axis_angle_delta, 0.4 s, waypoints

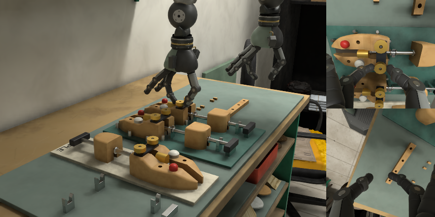R 379 -282 1037, 0 0 -100, 85 52 0, 31, tips 0 -25 145, 23 102 130, 0 23 146, -23 103 129. L 539 -64 989, 0 0 -100, -100 5 0, 23, tips 0 21 145, 23 -99 132, 0 -20 147, -23 -102 129. Base. Camera 52 790 1320, 51 -79 -34, -84 -54 1

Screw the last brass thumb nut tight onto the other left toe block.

right position: 0.0 0.0 0.0; gripper: 3.1; thumb: 0.0 0.0 0.0; index: 0.0 -0.1 0.0; middle: 0.0 0.0 0.0; ring: 0.0 0.0 0.0
left position: 0.0 0.0 0.0; rotation: 0.02 -0.01 -1.00 26.4; gripper: 0.5; thumb: 0.0 -1.2 -0.4; index: 0.0 0.4 0.3; middle: 0.0 1.7 -0.6; ring: 0.0 0.6 0.5
base: 0.0 0.0 0.0
